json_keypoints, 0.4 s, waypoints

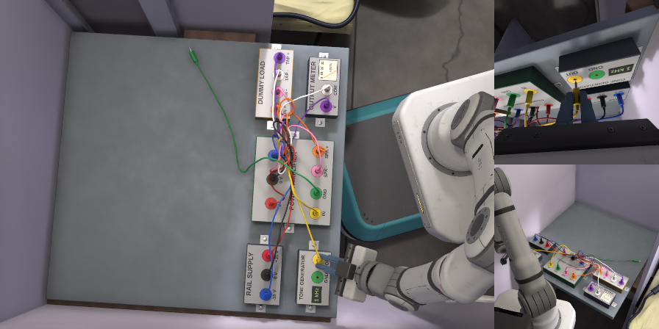R 420 179 80, 55 -34 -76, 53 85 0, 11. Base. Camera 551 51 1427, -2 -9 -100, -96 27 -1
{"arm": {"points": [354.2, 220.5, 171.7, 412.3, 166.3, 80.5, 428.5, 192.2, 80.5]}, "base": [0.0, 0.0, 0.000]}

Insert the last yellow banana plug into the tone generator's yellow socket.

{"arm": {"points": [353.5, 220.0, 164.6, 414.4, 170.5, 73.2, 425.0, 187.4, 73.3]}, "base": [-0.1, 0.0, 0.000]}
